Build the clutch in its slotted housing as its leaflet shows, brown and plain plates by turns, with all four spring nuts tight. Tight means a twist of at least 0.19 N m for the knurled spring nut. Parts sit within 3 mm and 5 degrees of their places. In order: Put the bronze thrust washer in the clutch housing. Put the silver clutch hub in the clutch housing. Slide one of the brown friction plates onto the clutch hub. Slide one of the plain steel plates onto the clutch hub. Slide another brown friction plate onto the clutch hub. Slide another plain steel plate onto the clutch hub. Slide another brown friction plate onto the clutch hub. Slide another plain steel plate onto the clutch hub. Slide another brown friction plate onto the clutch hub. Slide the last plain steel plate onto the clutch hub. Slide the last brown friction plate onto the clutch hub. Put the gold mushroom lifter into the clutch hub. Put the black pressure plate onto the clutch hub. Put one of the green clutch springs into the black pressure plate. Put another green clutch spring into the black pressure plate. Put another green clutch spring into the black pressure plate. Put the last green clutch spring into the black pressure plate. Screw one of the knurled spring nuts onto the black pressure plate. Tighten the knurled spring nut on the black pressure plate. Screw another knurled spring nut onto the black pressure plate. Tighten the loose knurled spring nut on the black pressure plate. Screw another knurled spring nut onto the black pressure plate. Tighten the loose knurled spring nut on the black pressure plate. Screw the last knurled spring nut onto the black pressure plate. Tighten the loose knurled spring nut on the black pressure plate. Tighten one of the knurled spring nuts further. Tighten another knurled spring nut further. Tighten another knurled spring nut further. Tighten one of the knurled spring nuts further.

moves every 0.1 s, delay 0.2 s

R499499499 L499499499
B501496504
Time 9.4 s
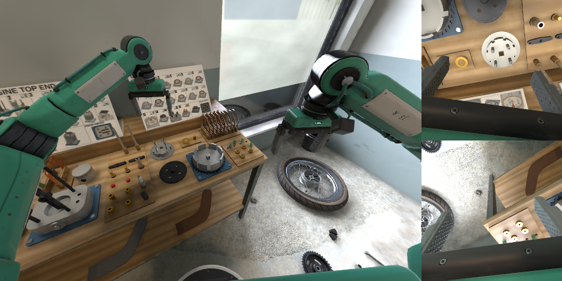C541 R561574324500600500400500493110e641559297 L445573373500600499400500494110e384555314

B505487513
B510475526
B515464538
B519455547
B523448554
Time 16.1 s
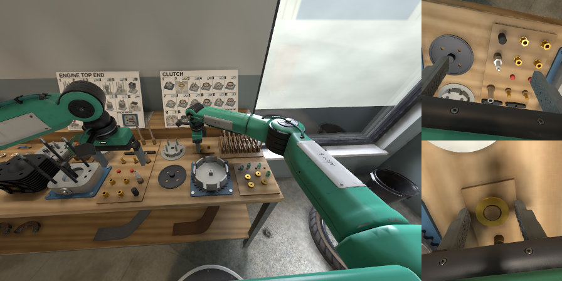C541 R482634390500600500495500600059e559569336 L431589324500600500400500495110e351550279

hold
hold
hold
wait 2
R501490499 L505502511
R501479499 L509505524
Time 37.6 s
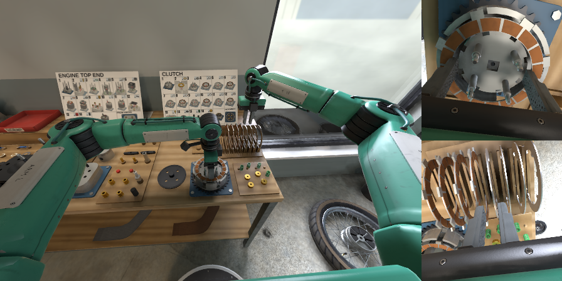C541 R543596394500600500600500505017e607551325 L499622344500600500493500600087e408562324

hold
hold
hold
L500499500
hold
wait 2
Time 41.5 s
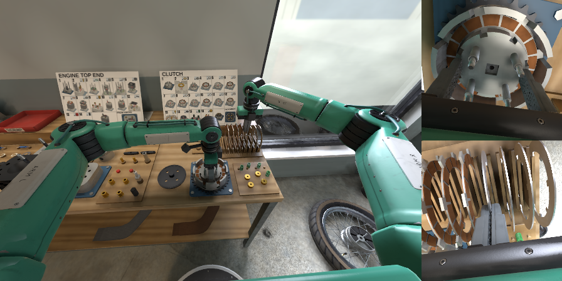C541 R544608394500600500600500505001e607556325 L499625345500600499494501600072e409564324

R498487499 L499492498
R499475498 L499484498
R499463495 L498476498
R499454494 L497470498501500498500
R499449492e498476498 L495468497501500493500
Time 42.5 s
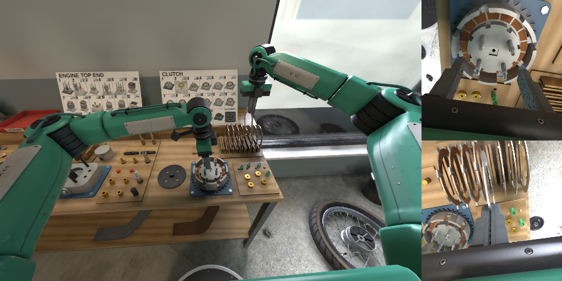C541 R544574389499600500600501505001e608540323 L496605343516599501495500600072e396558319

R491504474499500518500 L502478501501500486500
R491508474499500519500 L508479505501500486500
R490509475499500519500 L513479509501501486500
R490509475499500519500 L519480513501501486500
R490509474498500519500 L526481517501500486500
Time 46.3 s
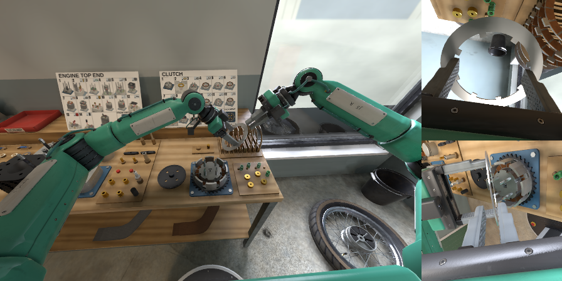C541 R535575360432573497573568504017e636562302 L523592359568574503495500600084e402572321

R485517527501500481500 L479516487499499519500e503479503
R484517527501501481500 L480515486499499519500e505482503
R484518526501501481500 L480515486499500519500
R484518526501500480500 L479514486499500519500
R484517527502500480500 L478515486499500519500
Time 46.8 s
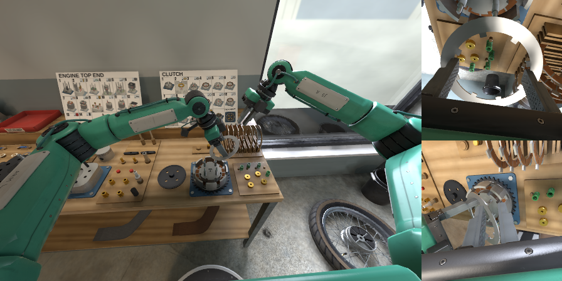C541 R529584375459591498591541504017e618555318 L512601352538592502495500600084e403561323

R484516527502500481500 L479517486499500519500
R486515525501500482500 L481520488499499518500
R488512521501500485500 L486527491499499513500
R491508515502500489500 L492529494499500508500
L496526496e503509501
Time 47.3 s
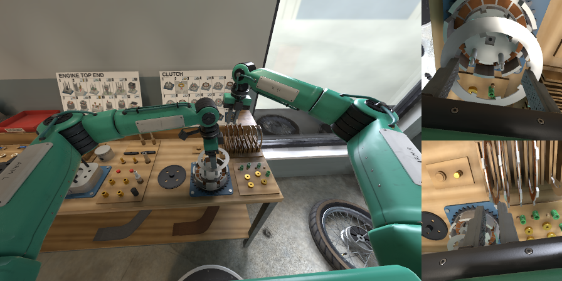C541 R521593389493600499600507505017e594550330 L501612346505600500494500600084e408558324

R499500500e494497502 L499518498
L500508499
hold
R500500499
hold
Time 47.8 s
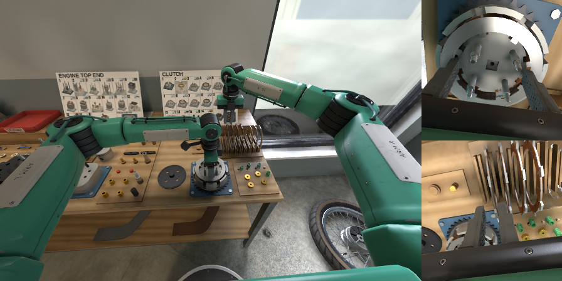C541 R520595392500600500600500505017e591548331 L500623345500600499494501600084e409561324

hold
hold
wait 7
R499505499 L500500499
R499512499 L500502499501500501500
R500519499 L500504499
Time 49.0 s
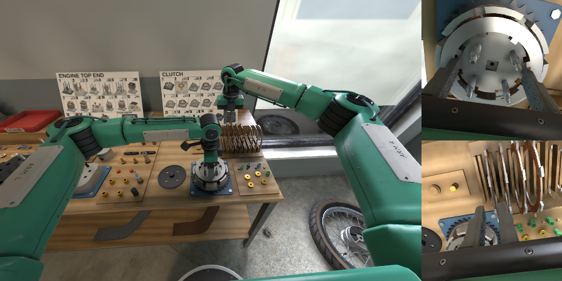C541 R520596392500600500600500505017e591549331 L500623345501600499494501600084e409561324

R500522499 L500505499
R500520499 L500505499
R500514499 L500503499
R500507499
hold
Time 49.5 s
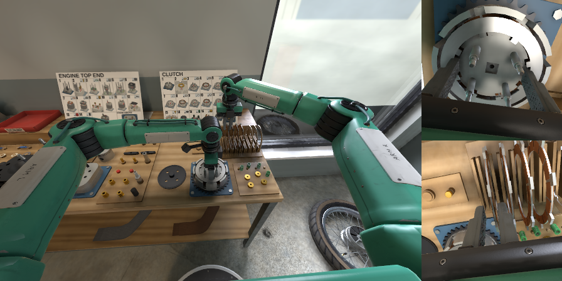C541 R520606392500600500600500505017e591554331 L500625345500600500494500600084e409562324

hold
hold
hold
R500499498500500499483 L500499499500501500490
L500499499500501500490
R499499499500500500500
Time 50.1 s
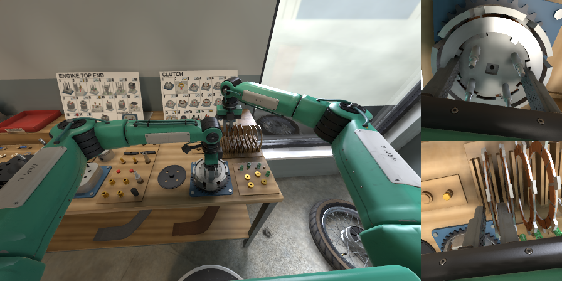C541 R520607392500600500600500505013e591554331 L500626345500600500494500600074e409562324

hold
R499497499 L499499499
R499489499 L499494499
R499479499 L499487499500500499503
R498467496 L499478498
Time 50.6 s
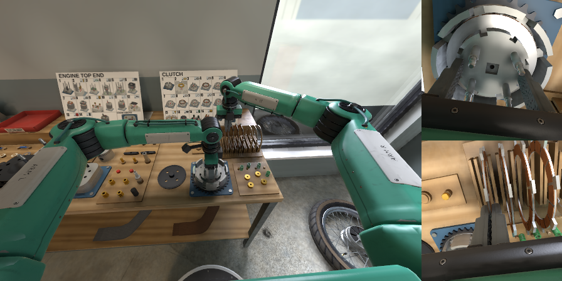C541 R520605392501600500600499505002e591553331 L500625345500600500495500600074e409561324

R499457494 L498472498501500498495
R499450492 L496468497501500495500
R500448491 L493468496500500492500
R500446490 L491471495500500488500
R500450489500500502500 L490474496501500486500
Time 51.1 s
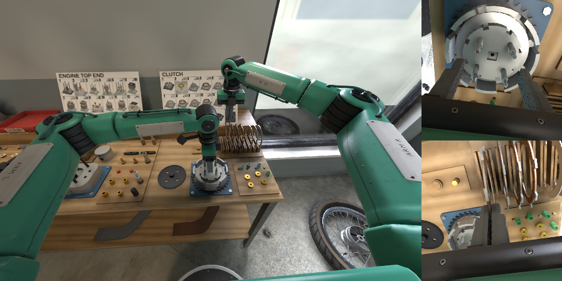C541 R520580389500600500600500505002e591543330 L498609344510600501495500600072e403557323

R503468483499500508500 L492475496501500486500
R508489477499500514500 L496476498501500486500
R512503475499500518500 L502478501501500486500
R512509476499500519500 L506478504500501486500e486504493
R511511476498500519500 L512479508500501486500
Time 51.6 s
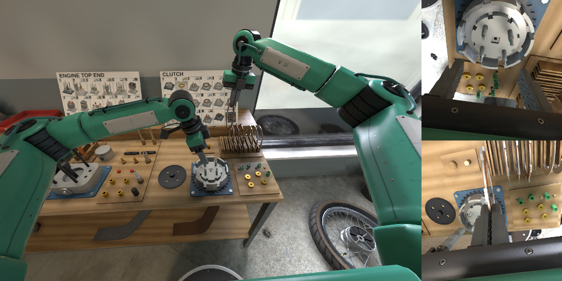C541 R523569381482598500598518505002e604541325 L496597344533594502494499600072e389559316

R510510475498500519500 L518480512501500486500
R510510475499500519500 L525481516501500486500
R510510476499500519500 L529481519501500486500
R510510476499500519500 L531482521501500485500
R510509476499500518500e533522470 L530483521501500486500
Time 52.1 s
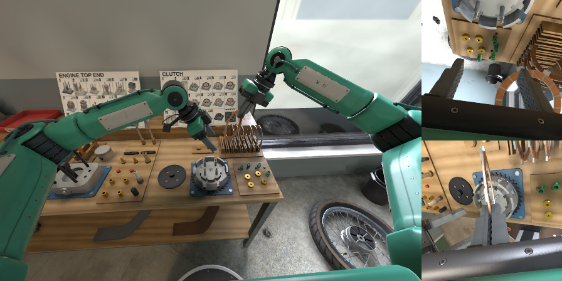C541 R528574368449586498586551504002e625556313 L507586351557582503495500600072e391562317

R509507479499500515500 L524486516501500489500e516508507
R506504484499500512500 L516489510501500492500
R502502491 L507493505501500495500
R500501496500500502500
hold
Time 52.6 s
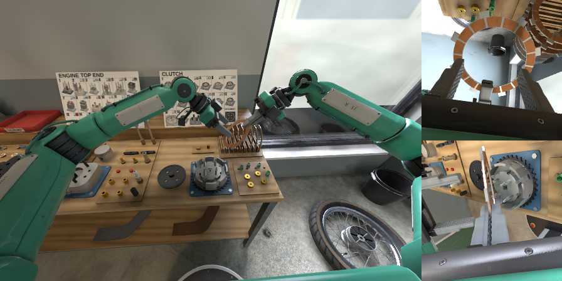C541 R532578359430571497571570503002e638564301 L518579360571571503495500600072e397566320

hold
hold
hold
L504504499
L510510499
L514514499499501500500
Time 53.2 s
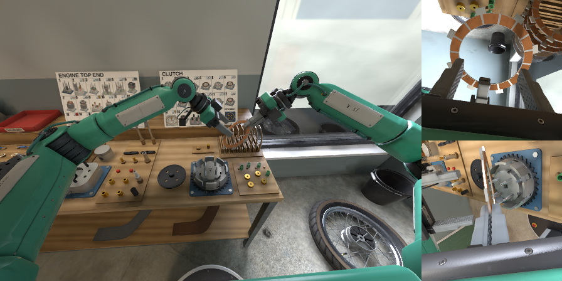C541 R532578359429571497571571503002e638564300 L518580360571571504495500600072e398567320

L515515499
R499499499 L512512499
L507508499501500500514
L503503499
L501500499500500500500
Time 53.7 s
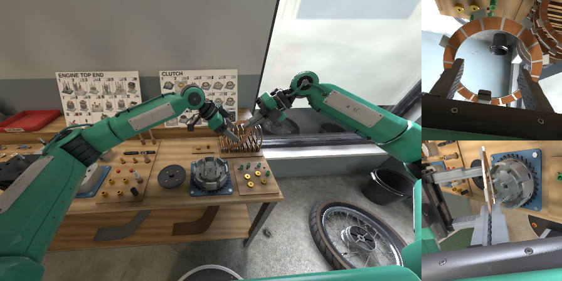C541 R532578359429571497571571503002e638564300 L525587360571571502496501600072e403570322

L500499498
hold
hold
R498499499500500500515
hold
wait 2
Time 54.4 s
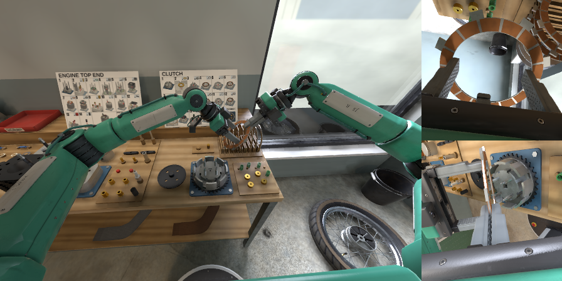C541 R532578359430571496571570503017e638564300 L526588360571571502496500600084e404570322

R503496499 L496501499500500500512
R509489499 L492505498500500501500
R514490505501500497500 L487511495500500505500
R515498515501500490500 L482515491500500512500
R514508523501500485500 L479517489499499517500
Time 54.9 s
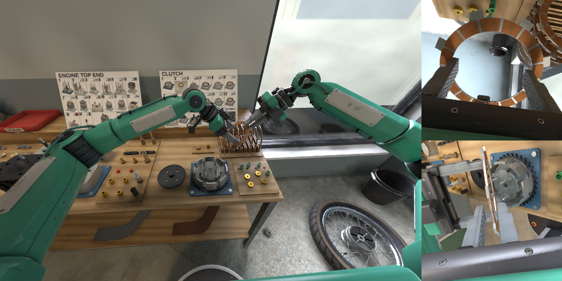C541 R536575360431572497572569504017e639563299 L523591359568573502496500600087e402571322

R511516527501500482500 L478517487499499519500
R510520528501500481500 L479517487499500519500e502481502
R509519528501500480500 L479516487499500519500e506481503
R509519528501501480500 L479516486499499519500e507482504
R509519529501501480500 L479516486499499519500
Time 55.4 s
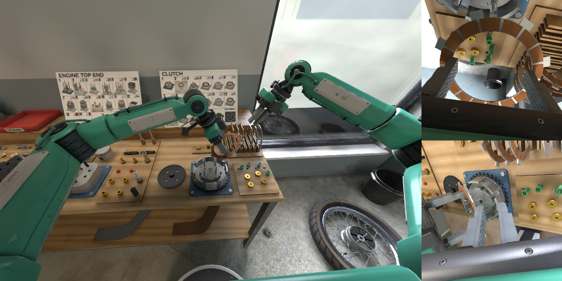C541 R543584374457590497590543505017e629558310 L512601353540592502495500600087e402562322

R509519529501500480500 L479516487499500519500
R509518529502500480500 L479517487499500519500
R509516525502500482500 L482522488499500516500
R507512520501500485500 L487528491499500512500
R504508513501500490500 L492529494499500507500
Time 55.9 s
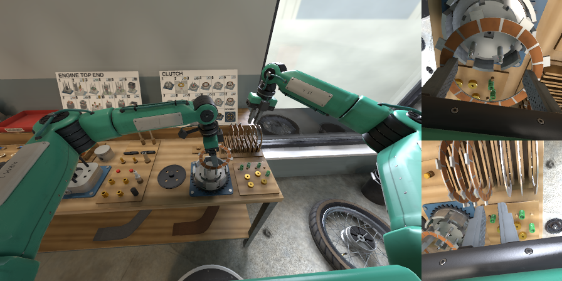C541 R548594390491600499599509505017e614553321 L501611346507600500495500600087e407555324

R501503506 L497525498
L499516499
L500506498
hold
L499499499
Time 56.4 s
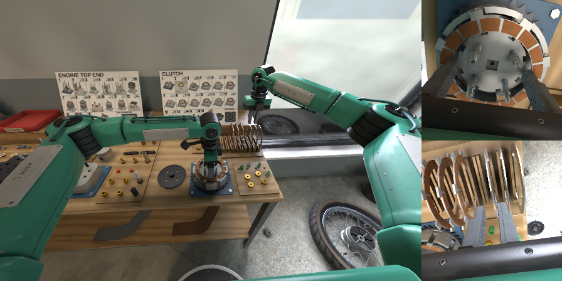C541 R550596394500600500600500505017e610552323 L499622345500600499495501600087e409560324

hold
hold
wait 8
R500505499 L499502499
R500511499 L499505499501500501500e503498501
R500518499e499506501 L500506500e502500501
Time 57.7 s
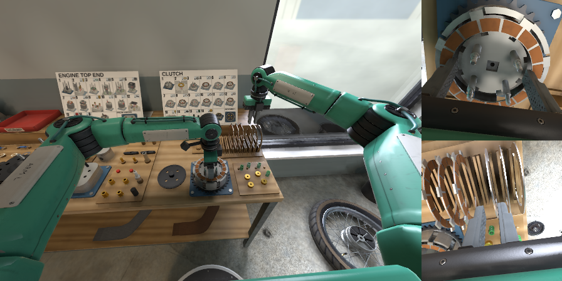C541 R550598394500600500600500505017e611552323 L499623345500600499495501600087e409561324

R500521499e498509502 L500504499500500500500
R500519499e498511502 L500504498
R500514500e498511502
R500506499e497506502
R499501498e497502502
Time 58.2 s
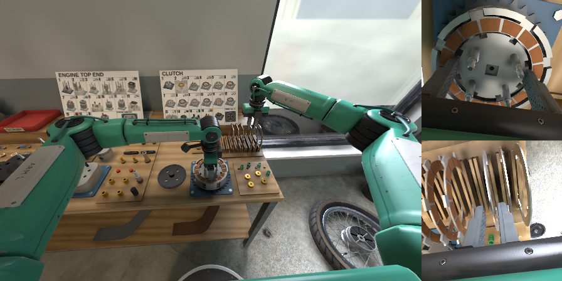C541 R550607394500600500600500505017e611558323 L499626345500600500495500600087e409561324

hold
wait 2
R500499499500500500483 L500499499500500500490
L500499499500500500490
L500499499500500500490
L499499499500500500495
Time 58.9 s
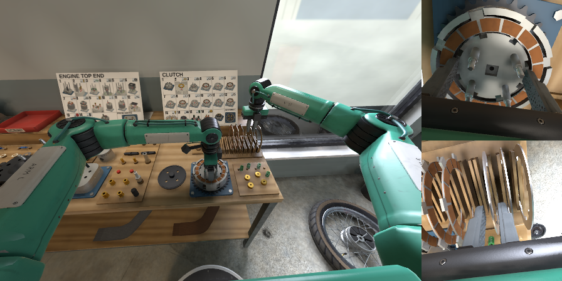C541 R550609394500600500600500505002e611558323 L499626345500600500495500600077e409561324

hold
hold
hold
R499491499 L499494499
R499482498 L499488499
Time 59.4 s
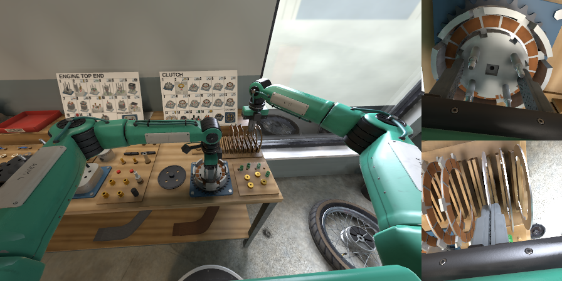C541 R550609394500600500600500505001e611558323 L499626345499600500495500600072e409561324

R499468497 L499480498500500499500
R499458495 L498473498500500498500
R498450493 L496469497501500495500
R499448491 L494468496501500492500
R499446490 L492470496501500489500
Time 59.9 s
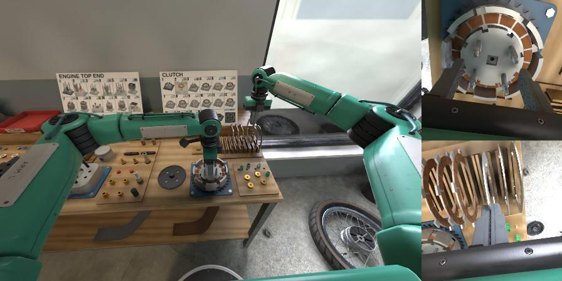C541 R550591393500600500600500505001e611551323 L499615345503600500495500600072e406557323

R498448489500500501500e496472497 L491473496501500487500
R493463484500500507500e505479493 L491476495500500486500
R488483477499500513500e516495489 L494476497501501486500
R487499474499500517500 L500476500501501486500
R486507474499500519500 L505478503501500486500
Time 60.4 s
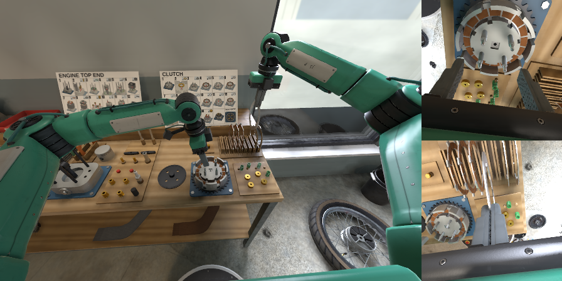C541 R547569384487599500599513505001e615540319 L495598343529596502495499600072e392557317

R485510474499500519500 L511479508500500486500e492506496
R485509474499500519500 L516480512500500486500
R485509474499500519500e521529486 L523481515501500485500
R485509474499500519500 L528482518501500485500
R486509474499500519500 L531482521501500486500
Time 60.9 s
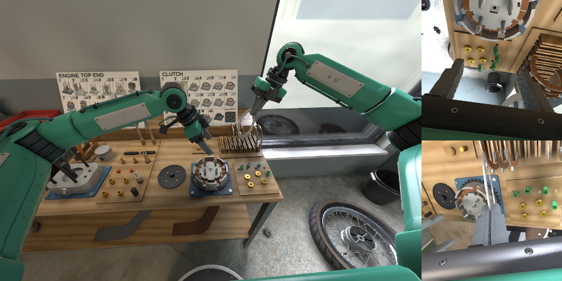C541 R539574372456590498590544505001e628552310 L503589349552586503495500600072e388560316

R486508475499500518500 L531481521501500486500
R488506478499500516500 L525484516501500488500
R490504482499500513500 L517489511501500491500
R493502489499500508500 L509494506501500495500
hold
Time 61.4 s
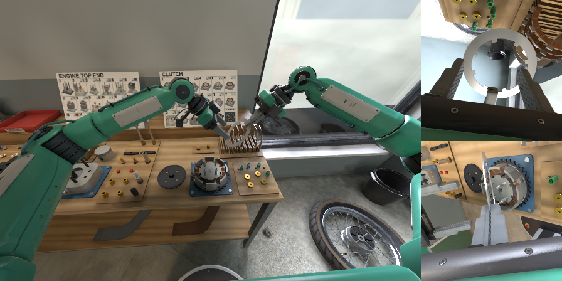C541 R533578360431573497573569503001e637563301 L517580359569572503495500600072e397566320

hold
hold
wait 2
R499500498
hold
hold
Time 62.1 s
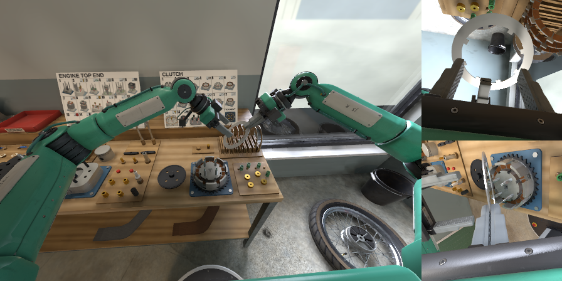C541 R532578359429571496571571503001e638564300 L518580359570571504495500600072e397566320

hold
L505504499
L510510500
L514515500499500499500e511506504
L515517500
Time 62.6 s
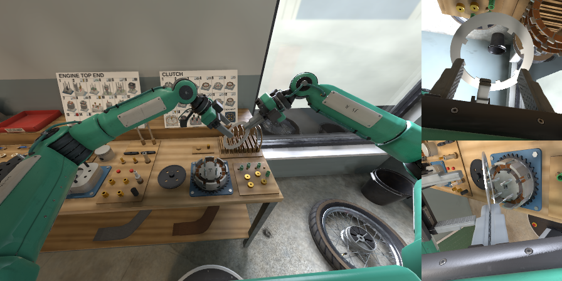C541 R532578359430571496571571503001e638564300 L520582360570571503495500600072e399567321

R499499499 L512513499
L508508499500500500510
L503504499
hold
hold
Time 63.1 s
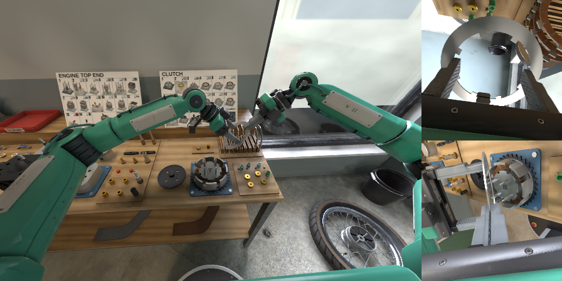C541 R532579359430571496571570503001e638564300 L526588360571570503495501600080e403570322

hold
hold
R498497499501500501516
hold
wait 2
R503496498 L496501498500500500516
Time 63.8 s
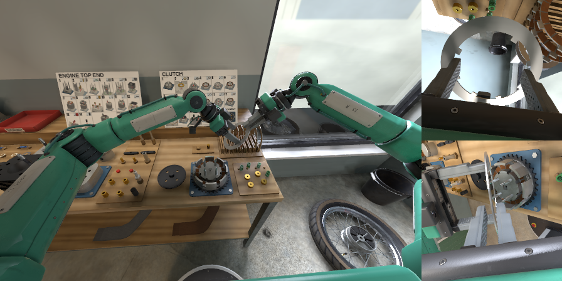C541 R532578359429571497571571504017e638564300 L526589360571570503495501600080e403570322

R509490499 L492505498500500501500
R510490505500500496500 L487510495500500505500
R505498515500500489500 L482514491500500512500
R497508523501500484500 L479516488499500517500
R491514526501500482500 L479517487499500519500
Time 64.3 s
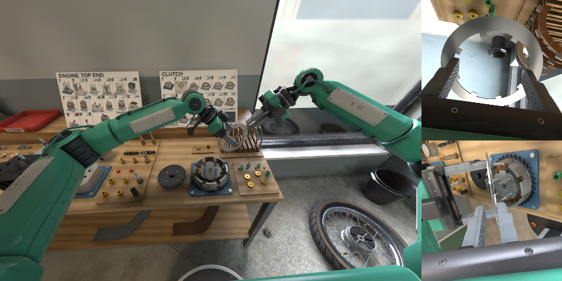C541 R536575361432574497574568504017e636561302 L522592359567575503495501600084e401568322

R490517527501500481500 L480516487499499519500
R489517527501500481500 L480515487499499519500
R489517527501500481500 L479514487499500519500
R489517528502500480500 L479514487499500519500e509482503
R490516528502500480500 L479515486499500519500e510482503
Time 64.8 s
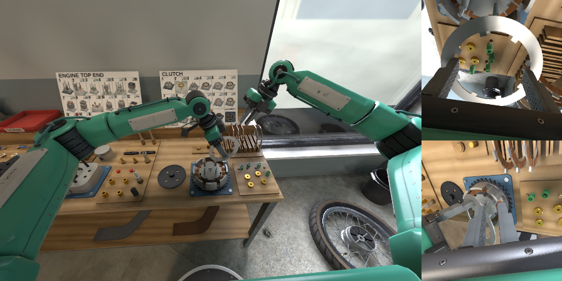C541 R531585377464593497593536505017e619555318 L510603351533594501494501600084e403559323

R490516527502500481500 L479516486499500519500
R491515524501501483500 L482521488499500516500
R492511520501501485500 L487527492499500512500
R494507513502500490500 L492529495500500507500
R497502505 L497525497
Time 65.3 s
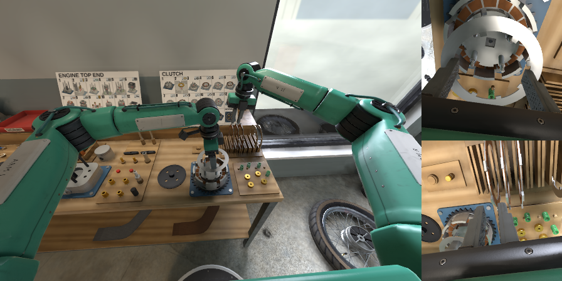C541 R527593391496600499600504504017e597549329 L500614345503600500494501600084e408555324

R500499500501500499500 L500516498
L500506499
hold
hold
L500499499
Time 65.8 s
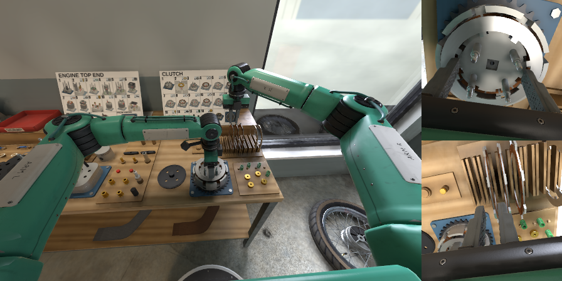C541 R526594393500600500600500505017e595549330 L500622345501600500494500600084e409559324

hold
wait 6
R500506499 L500500499500500501500
R500513499e497504502 L500502499
R500519499 L500504499
R500521498 L500506499501500500500
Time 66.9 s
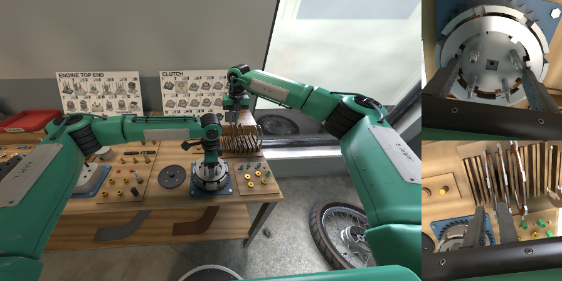C541 R526597393500600500600500505017e595550330 L500623345500600500494500600084e409559324

R499520498 L500505499
R500515499 L500503498
R500507499
hold
hold
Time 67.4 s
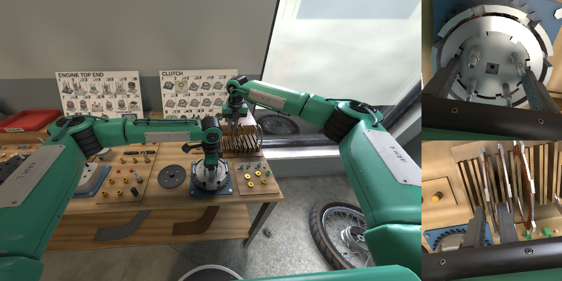C541 R526606393500600500600500505017e596554330 L500625345500600501494499600084e410560324

R499499499
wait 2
R500499498500500500483 L500499499500500500490
L500499499500500500490
L500499499500500500490
hold
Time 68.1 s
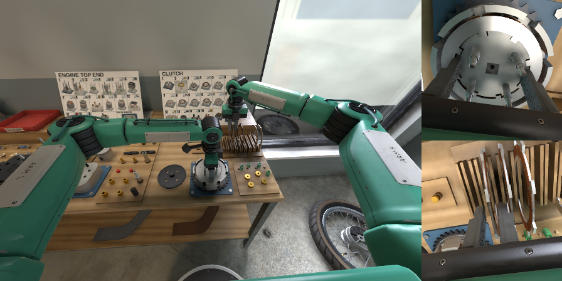C541 R526606393500600500600500505003e596554330 L500625345500600501494499600074e410560324

R499495499 L499497499e501495501
R499487499 L499491499e499494500
R499475498e496496501 L499484499e499493500
R499464496e495485501 L499477498500500499500e497490500
R499455494 L498471498500500497504
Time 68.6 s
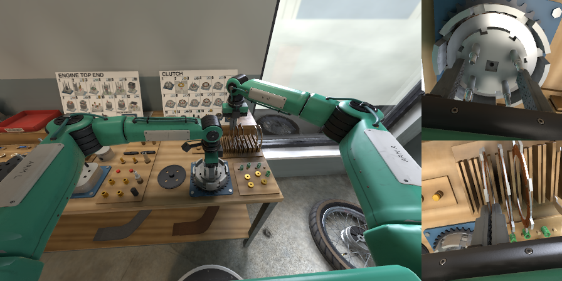C541 R526599393500600500600500505002e596552330 L500620345500600500494500600070e409557324

R499448492 L495468497500500494500
R500448491 L492470496501500490500
R500446490 L490471495501500487497
R500454487499500503500 L490474495501500486500
R502474481499500511500 L492476496501501486500
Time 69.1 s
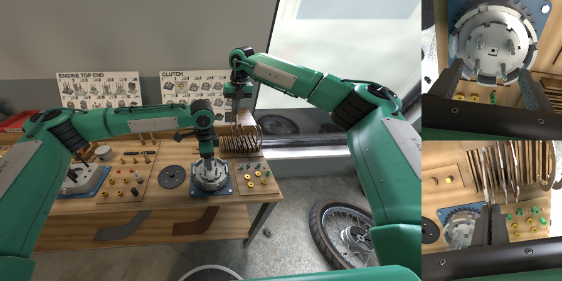C541 R526575389500600501600500505002e595539328 L497606344514599501494499600071e399554321

R505494476499500516500 L497477498500501486500
R507505475499500518500 L503478502500500486500e483506491
R505510475499500519500 L508479506501500486500e489505494
R504511475499500519500 L513479510501500486500
R504510475499500519500 L520480513501501486500
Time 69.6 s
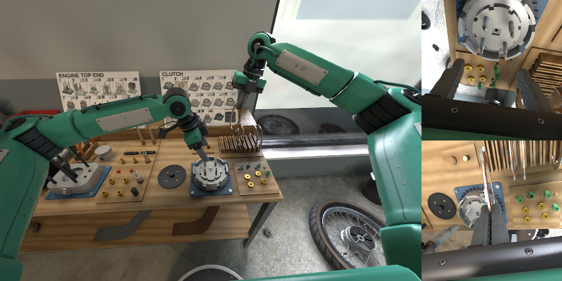C541 R528571378473596499596527505002e612545321 L497594345540592503494500600071e387556315

R505510475499500519500 L526482517501501486500
R505510475498500519500 L530482520501500486500
R505510475498499519500 L532483521500500485500
R505509477499499517500 L529484519501500486500
R504506481500500514500 L521487514501500490500
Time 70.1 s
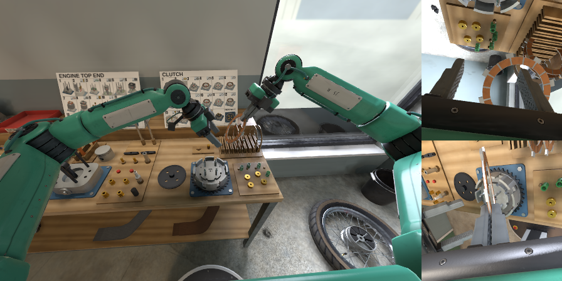C541 R531576364441581497581559504002e631560308 L511584355563578503495500600071e393563318

R502503485500500510500 L513491508501500493500e509502504
R500501492499500505500 L505495503e505502502
Le500502500
R498499499500500500500
hold
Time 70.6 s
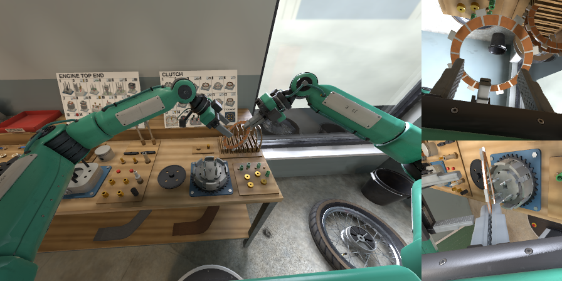C541 R532578359429571496571571503002e638565300 L518580359571571503495500600071e397564320

L502500499
L507505499
L511511499499500500500
L515514500
L515514500
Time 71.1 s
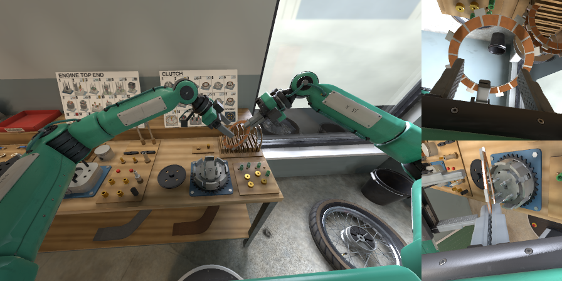C541 R532578359429571497571571503002e638565300 L521583360571571503495501600071e399565321

L511511499
L506506499500500500515
hold
hold
hold
